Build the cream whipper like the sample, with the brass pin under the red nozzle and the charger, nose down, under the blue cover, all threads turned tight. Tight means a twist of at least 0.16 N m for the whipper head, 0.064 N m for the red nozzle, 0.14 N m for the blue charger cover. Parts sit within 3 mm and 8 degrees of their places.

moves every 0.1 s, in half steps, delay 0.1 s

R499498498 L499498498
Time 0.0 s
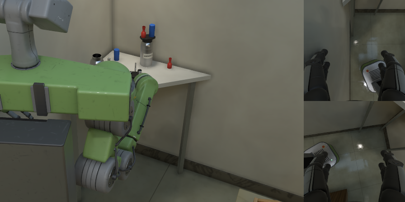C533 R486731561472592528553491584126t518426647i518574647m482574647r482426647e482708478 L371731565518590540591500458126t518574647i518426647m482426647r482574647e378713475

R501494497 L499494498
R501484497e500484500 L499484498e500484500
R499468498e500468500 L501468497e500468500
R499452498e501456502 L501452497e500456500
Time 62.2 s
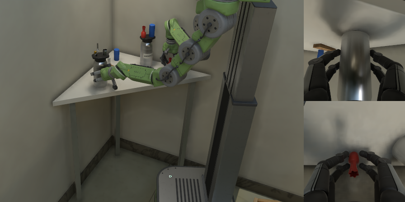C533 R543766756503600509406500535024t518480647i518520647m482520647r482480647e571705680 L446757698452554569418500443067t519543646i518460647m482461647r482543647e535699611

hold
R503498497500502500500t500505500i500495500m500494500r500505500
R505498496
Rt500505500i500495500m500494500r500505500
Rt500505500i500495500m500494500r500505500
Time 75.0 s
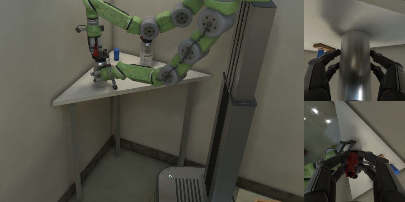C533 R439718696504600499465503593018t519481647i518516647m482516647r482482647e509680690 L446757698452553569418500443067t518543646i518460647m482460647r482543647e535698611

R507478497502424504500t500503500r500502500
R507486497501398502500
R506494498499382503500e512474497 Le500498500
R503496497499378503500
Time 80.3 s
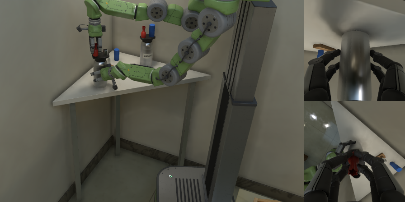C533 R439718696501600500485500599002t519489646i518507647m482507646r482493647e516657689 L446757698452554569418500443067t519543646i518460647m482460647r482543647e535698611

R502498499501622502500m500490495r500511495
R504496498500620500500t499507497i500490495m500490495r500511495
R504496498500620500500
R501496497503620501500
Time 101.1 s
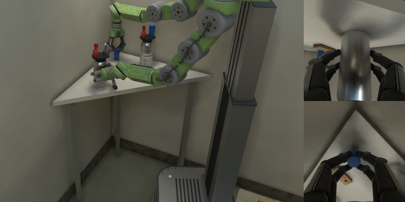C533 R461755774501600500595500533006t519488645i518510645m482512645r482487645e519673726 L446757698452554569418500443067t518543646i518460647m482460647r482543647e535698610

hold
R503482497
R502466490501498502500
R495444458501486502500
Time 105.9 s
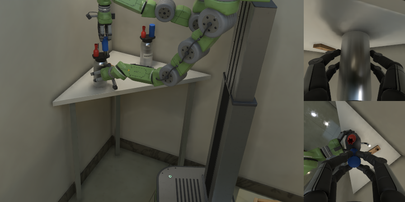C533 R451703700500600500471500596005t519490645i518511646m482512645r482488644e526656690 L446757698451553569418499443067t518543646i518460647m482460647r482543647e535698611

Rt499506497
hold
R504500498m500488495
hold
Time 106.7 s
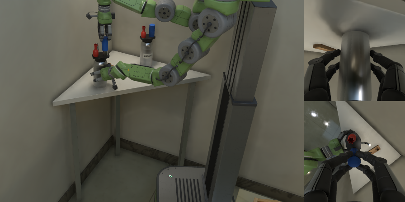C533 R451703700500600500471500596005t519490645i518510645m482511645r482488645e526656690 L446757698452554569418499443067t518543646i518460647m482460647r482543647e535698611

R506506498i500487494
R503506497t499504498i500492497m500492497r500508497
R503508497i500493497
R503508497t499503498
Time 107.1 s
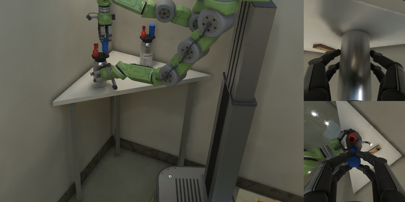C533 R451704700501600500471500596005t519489645i518510645m482511645r482487645e526657690 L446757698452554569418500443067t518543646i518460647m482461647r482543647e535698611

R504508498t499504498
R504508498
R502508499t499506498i500491496m500490496r500511496
R501508497i500490496
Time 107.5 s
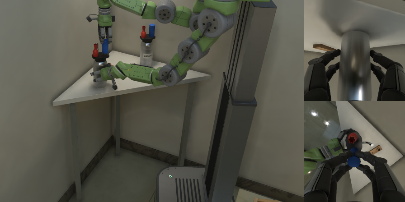C533 R451706700501600500471501596006t519489645i518510645m482511645r482487645e526658690 L446757698452554569418500443067t518543646i518460647m482460647r482543647e535698611

R503508497
R503508497500504500500
R504506498500542500500
R504502498500586500500
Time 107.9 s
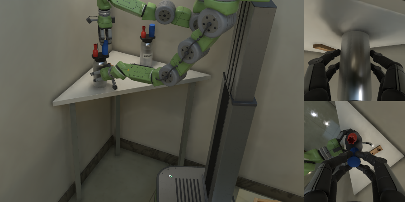C533 R451708700500600500474500597005t519489645i518510645m482511645r482487646e526659690 L446757698452554569418500443067t518543646i518460647m482461647r482543647e535698611

R506502498501612497500t500507497i500489496m500488495r500512495
R505502496501620497500t500508497i500488495m500487494r500514494
R503502497500620500500t500508496i500487494m500486493
R503502497500620500500m500486494
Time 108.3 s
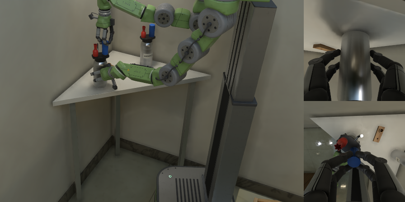C533 R451708700501600500549500587004t519490645i518510645m482511645r482488646e526663690 L446757698452554569418500443067t518543646i518460647m482461647r482543647e535698611

R503502497499620498500t499507497m500487494
R503502497499620498500t499508497m500486494r500515494e494512501
R503502497500620500500t499509496i500485493m500485493r500516493e497504499
R505502496500620500500e499500498
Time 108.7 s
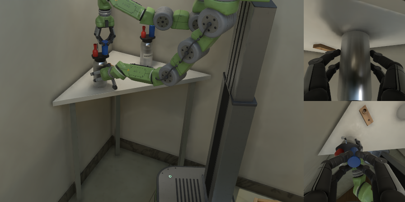C533 R451708700500600499598500521004t519490645i518510645m482511645r482488645e525667691 L446757698452554569418500443067t518543646i518460647m482461647r482543647e535698611

R505502496499620498500e497500499
R502502495499620498500r500515493
R501502497500620500500e496506500
R501502497500620500500e497500499
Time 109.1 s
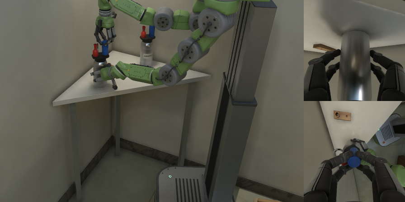C533 R451708700500600499581500441004t519490645i518510645m482511645r482488645e525668690 L446757698452554569418500443067t518543646i518460647m482461647r482543647e535698611

R503502497499620498500e497498499
R503502497499620498500e496502500
R503502497500620500500e496504500
R501502497502620499500e496502500
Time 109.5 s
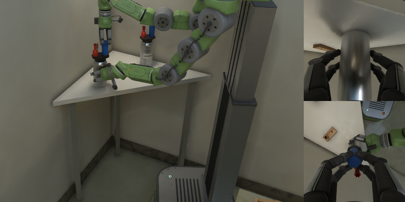C533 R451708700500600500509500400004t519490645i518510645m482511645r482488645e525668690 L446757698452554569418500443067t518543646i518460647m482461647r482543647e535697611

R501500497499620498500e496500500
R503500497499622498500e496500500
R504502498500620500500e496500502
R503500497500618500500e496500500
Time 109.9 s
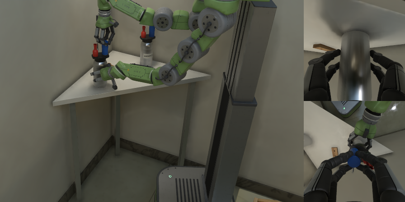C533 R451708700500600501424500435004t519490645i518510645m482511645r482488645e525668690 L446757698452554569418500443067t518543646i518460647m482461647r482543647e535697611

R503500497500620500500e496500502
R502500499500620500500e496498502
R502500499500620500500e496498502
R504500498500618500500
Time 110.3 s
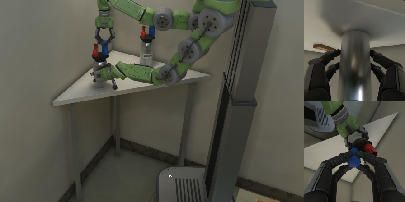C533 R451708700500600501400500503004t519490645i518510645m482511645r482488645e525668690 L446757698452554569418500443067t518543646i518460647m482461647r482543647e535697611

R504500498500618500500e492514501
R504500498500620500500
R502502499500620500500
R504500498500610500500
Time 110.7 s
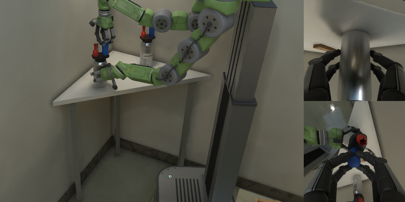C533 R451709700501600500436500577004t519490645i518510645m482511645r482488645e524670690 L446757698452554569418500443067t518543646i518460647m482461647r482543647e535698611

R504500498499568498500
R504500498499526498500
Rt499507497i500488495m500487494r500513494
R503500497502500499500t499506498i500490496m500489496r500511496
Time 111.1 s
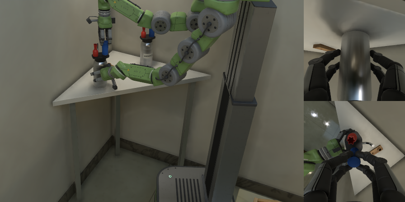C533 R451709700501600499473501596004t519490645i518510645m482511645r482488645e523673691 L446757698452554569418500443067t518543646i518460647m482461647r482543647e535698611

Rt499507497i500488495m500487494r500513494
Rt499509496i500486494m500485493r500515493
Rr500516493
Rt499505497i500490496m500490495r500511495
Rt499497500i500501500m500500499r500501499
Rt499490502i500510502m500509501r500493501
Rt499490502i500511502m500510502r500491502
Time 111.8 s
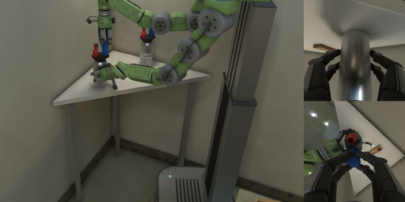C533 R451709700501600500473500596005t519489645i518510645m482511645r482487645e523673691 L446757698452554569418500443067t518543646i518460647m482461647r482543647e535698611

Rt500490502i500512502m500510502r500491502
R502498499t500496501i500506501r500495501
Rt500499500i500502500m500502500r500499500
R504498498500496500500t500501500i500499500
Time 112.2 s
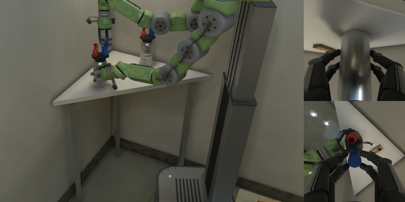C533 R451709700501600500472500596028t518478647i518522647m482522647r482478647e523673691 L446757698452554569418500443067t518543646i518460647m482461647r482543647e535698611

R503496497500456500500m500499500
R503496497498410501500
R501496497499384503500
R502496499501380502500e508474499 Le500500500
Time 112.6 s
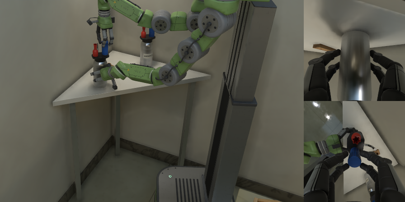C533 R451709700501600500445501583026t518479647i518521647m482522647r482478647e523672691 L446757698452554569418500443067t518543646i518460647m482461647r482543647e535698611

R501496497501378502500
R503496497500378500500e506466499 Le500500500
R503496497500378500500
R501496497500378500500
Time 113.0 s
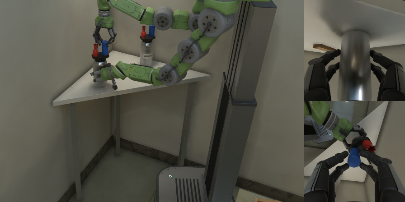C533 R451708700500600500400500501026t518479647i518521647m482521647r482478647e526665690 L446757698452554569418500443067t518543646i518460647m482461647r482543647e535698611

R501496497498378501500
R502498499500378500500
R504498498500378500500
R503498497500378500500
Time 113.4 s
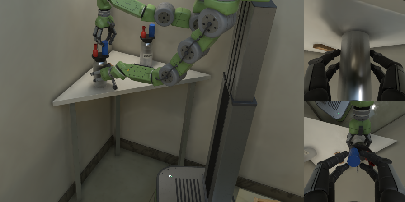C533 R451708700500600500427500432026t518479647i518521647m482521647r482478647e526662690 L446757698452554569418500443067t518543646i518460647m482461647r482543647e535698611

R503498497500378500500e498492501
R503498497500378500500e498500501
R504498498500378500500
R502498499500378500500e498500501
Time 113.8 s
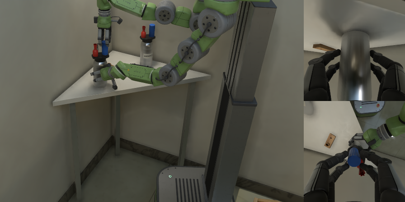C533 R451708700500600500505500400026t518479647i518521647m482521647r482478647e526659690 L446757698452554569418500443067t518543646i518460647m482461647r482543647e535698611

R502498499501378502500e496506502
R503498497500378500500e497504499
R503496497500378500500e497498499
R503498497500378500500e498498501
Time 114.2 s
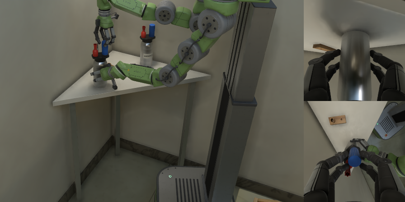C533 R451708700501600500586499448026t518479647i518521647m482521647r482478647e526659690 L446757698452554569418500443067t518543646i518460647m482461647r482543647e535699611

R504500498500376500500e498498501
R502498499500376500500e498500501
R502498499498378501500e496502502
R503498497498378501500e498500501
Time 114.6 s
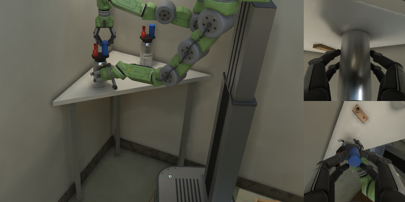C533 R451708700501600500598499522026t518479647i518521647m482521647r482478647e526659690 L446757698452554569418500443067t518543646i518460647m482461647r482543647e535698611

R503498497501378502500e498500501
R503498497501378502500e497502499
R504498498500378500500
R504498498500380500500e496500502 Le498498501
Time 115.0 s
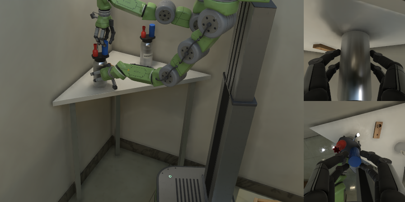C533 R451708700500600500546500589026t518479647i518521647m482521647r482478647e527659690 L446757698452554569418500443067t518543646i518460647m482461647r482543647e535698611

R502498499500404500500
R501498497500432500500
R503498497500448500500
R503498497500454500500
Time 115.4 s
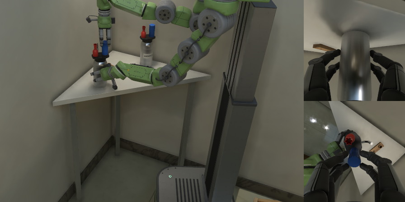C533 R451708700501600500479500598026t518479647i518521647m482521647r482478647e527658690 L446757698452554569418500443067t518543646i518460647m482461647r482543647e535698611

R501498497500456500500e500466500 Le498498501
R501498497500468500500e500460500
hold
R504500498500496500500
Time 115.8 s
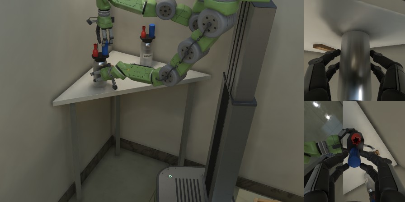C533 R451708700501600500450500587026t518479647i518521647m482521647r482478647e527652690 L446757698452554569418500443067t518543646i518460647m482461647r482543647e535697611

R504500498
hold
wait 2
R501496497t500505500i500496500m500496500r500505500
R500494500t500506500i500495500m500495500r500506500
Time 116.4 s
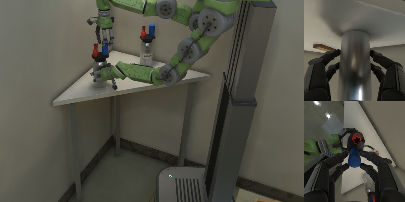C533 R451708700501600500450500586026t518479647i518521647m482521647r482479647e527652690 L446757698452554569418500443067t518543646i518460647m482461647r482543647e535697611

Rt500506500i500495500m500495500
Rt500505500i500495500m500494500r500506500
Rt500502499i500498499m500497499r500503499
R503496497501508502500t500505498i500492497m500492497r500509497
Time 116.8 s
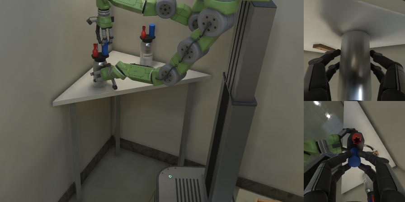C533 R451708700501600500450500586013t518486647i518515647m482516647r482484647e527652690 L446757698452554569418500443067t518543646i518460647m482461647r482543647e535697611

R506496498501548502500t500507497i500490496m500489495r500512495e498522501
R506496498498594501500i500491496m500489495r500512495 Le500502500
R504496498498618501500t500506497i500492497m500489496r500511495
R501496497500622500500t500507496i500490496m500487495r500513494
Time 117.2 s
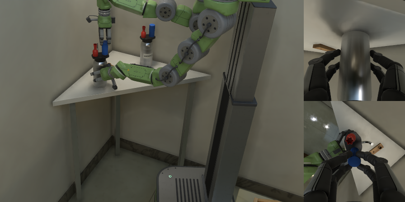C533 R451708700500600499491501600007t519488646i518511645m482513646r482487646e527655690 L446757698452554569418500443067t518543646i518460647m482461647r482543647e535699611

R503498497500622500500t500509496i500488495m500486494r500515493
R503496497500622500500t500509496i500487494m500484493r500517492
R504496498500624500500i500486494
R503496497500624500500t499510496i500485493m500483492r500518492
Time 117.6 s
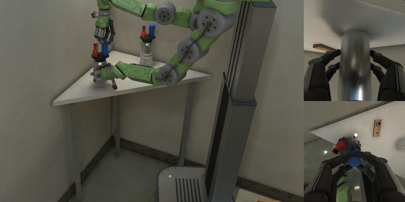C533 R451708700500600499570501571004t519490645i518510645m482512645r482487646e527660690 L446757698452554569418500443067t518543646i518460647m482461647r482543647e535698611

R503496497498624501500
R503496497498622501500
R504496498499622498500i500486494m500483493
R501496497499622498500t499508496i500487494m500484493r500517493
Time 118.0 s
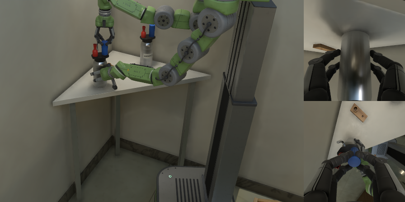C533 R451708700499600499598501481003t519491645i518510644m482512645r482488645e525667691 L446757698452554569418500443067t518543646i518460647m482461647r482543647e535698611

R501496497500622500500t499507497i500488495m500485494r500516494e494508501
R503496497500622500500m500486494r500515494e497502499
R503496497500624500500t499506497i500489495r500514494e498498501
R504496498500624500500t499506498i500490496m500487495r500513495e496498500
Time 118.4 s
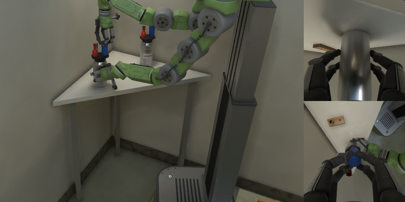C533 R451708700499600500558501418003t519491645i518510645m482512646r482488646e525668690 L446757698452554569418500443067t518543646i518460647m482461647r482543647e535697611

R504496498498624501500t499505498i500491496m500488495r500512495e496498502
R503496497498624501500m500489496e496498500
R501496497500622500500t499504498i500492497m500490496r500511496e494498501
R501496497500622500500i500493497m500491496r500510496e494498501
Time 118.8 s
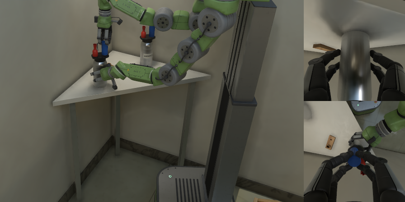C533 R451708700499600500474500404004t519491645i518511645m482513646r482488646e525668690 L446757698452554569418500443067t518543646i518460647m482461647r482543647e535698611

R504496498500624500500t499503499i500494498m500491497r500509497e494498501
R504496498498624501500m500492497e496496502
R503496497498622501500e496494502
R503496497498622501500i500494498m500492497r500508497e494498502
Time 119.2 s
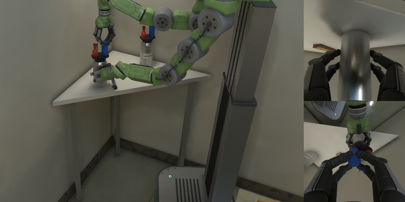C533 R451708700499600501409500458005t519490646i518511645m482513646r482487647e525668690 L446757698452554569418500443067t518543646i518460647m482461647r482543647e535698611

R504496498500624500500t499503499i500495498m500493497e494500501
R502496499500624500500t499502499i500496498m500494498r500507497e494500502
R501496497498624501500i500497498r500506497
R503496497498622501500i500497499m500495498
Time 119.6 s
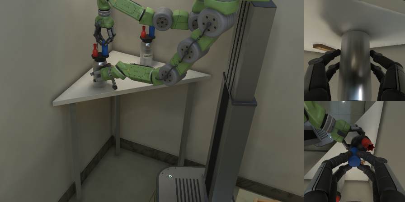C533 R451708700500600501410500543006t519489646i518511645m482513646r482487647e524668690 L446757698452554569418500443067t518543646i518460647m482461647r482543647e535697611

R504496498500624500500
R504496498500610500500t500504498i500495498m500492497r500508497
R502496499500568500500i500494497r500509496
R504496498500526500500m500491496r500510496
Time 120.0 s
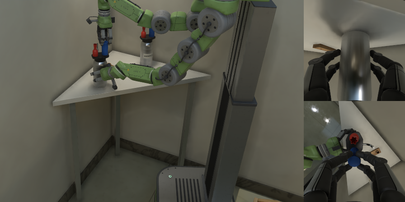C533 R451708700500600500468500595005t519489646i518511645m482513646r482486646e523672691 L446757698452554569418500443067t518543646i518460647m482461647r482543647e535698611

Ri500495498m500492497r500509497
Rt499503499m500493497r500508497
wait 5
Rt499502499i500497499m500495498r500507497
Rt499497500i500502500m500500499r500501499
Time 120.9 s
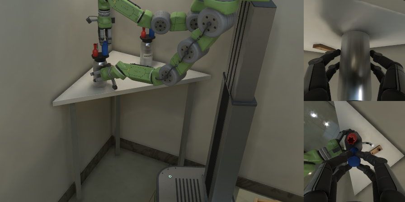C533 R451708700500600500473500596005t519489646i518511645m482513646r482486646e523673691 L446757698452554569418500443067t518543646i518460647m482461647r482543647e535698611

Rt499492501i500508501m500506501r500495500
Rt499491501i500510501m500508501r500493500
Rt500492501i500510501m500508501r500493500
Rt500496500i500505501m500504500
Rr500499500
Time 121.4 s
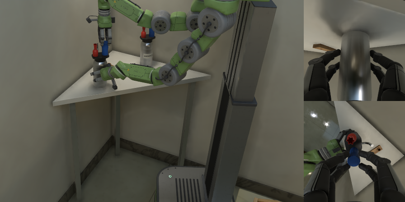C533 R451708700500600500473500596024t518480647i518520646m482520647r482480646e523673691 L446757698452554569418500443067t518543646i518460647m482461647r482543647e535698611

R503498497
R503498497500474500500i500499500
R503498497500428500500
R503498497500392500500
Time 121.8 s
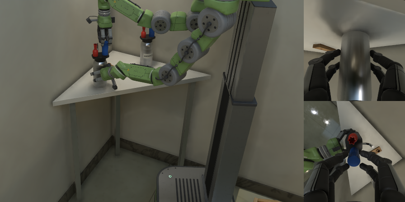C533 R451708700500600500452500588027t518479647i518521647m482521646r482479646e523672691 L446757698452554569418500443067t518543646i518460647m482461647r482543647e535698611

R503498497500378500500
R503496497501378502500e508468499 Le498502501
R501498497501378502500
R503498497500378500500
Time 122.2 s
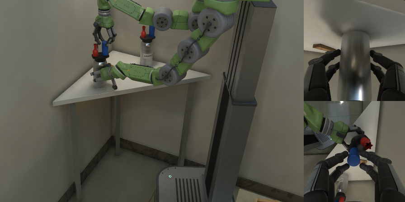C533 R451708700500600500402500520026t518479647i518521647m482521646r482479646e525666690 L446757698452554569418500443067t518543646i518460647m482461647r482543647e535698611

R504498498500378500500
R502498499500378500500e504472500 Le496500502
R501498497500378500500
R503498497500378500500
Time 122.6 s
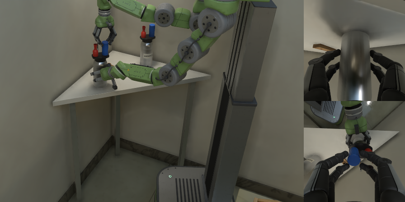C533 R451708700500600500421500438026t518479647i518521647m482521646r482479646e526661690 L446757698452554569418500443067t518543646i518460647m482461647r482543647e535698611

R503498497500378500500
R504498498500378500500e498492501
R501496497500378500500
R502498499501378502500e496502500
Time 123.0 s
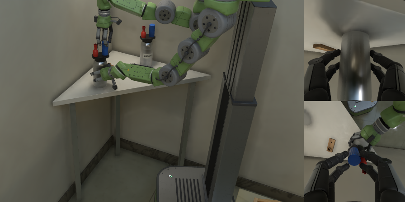C533 R451708700500600500486500401026t518479647i518521647m482521646r482479646e527659690 L446757698452554569418500443067t518543646i518460647m482461647r482543647e535698611

R503498497501378502500e496506500
R504498498500378500500e496506500 Le498496501
R503496497500378500500e496500500
R502498499501378502500e496500500
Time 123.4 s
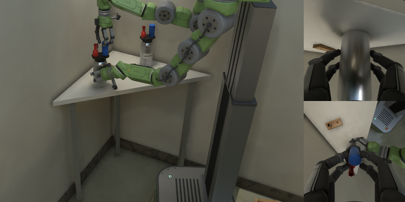C533 R451708700500600499574500433026t518479647i518521647m482521646r482479646e526659690 L446757698452554569418500443067t518543646i518460647m482461647r482543647e535698611

R503500497501376502500e497502499
R504498498502376499500e497500499
R503498497502378499500e496500500
R503498497500378500500e496500500
